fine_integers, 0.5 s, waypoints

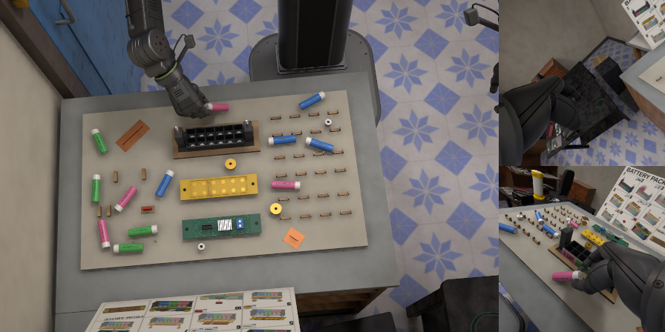R 359 -313 62, -10 37 -92, 96 27 0, 6, tips 12 26 104, 13 54 105, 6 37 60, -9 34 53, -18 33 48. L 524 227 348, 1 0 -100, -100 0 -1, 13, tips 13 -21 105, 13 -58 105, 5 -36 63, -8 -34 56, -18 -33 50. Base. Camera 960 -183 1364, -32 -3 -95, 7 100 -6
35925,-31266,6211,-17020,-22347,-3351,637,1244,2618,10449,1267,5360,10522,552,3670,5978,-851,3396,5323,-1833,3290,4815,52383,22732,34839,-22163,22158,-121,1337,1271,-2109,10470,1298,-5768,10540,517,-3645,6289,-835,-3358,5585,-1795,-3323,5027,0,0,0

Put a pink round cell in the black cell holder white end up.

35936,-31206,7378,-17011,-22461,-3312,0,1549,4642,9747,1670,3440,9819,552,3670,5728,-851,3446,5123,-1733,3390,4615,52381,22720,34842,-22167,22162,-129,1332,1285,-2095,10473,1287,-5790,10543,512,-3670,6329,-837,-3362,5600,-1770,-3325,5029,2,-9,-1
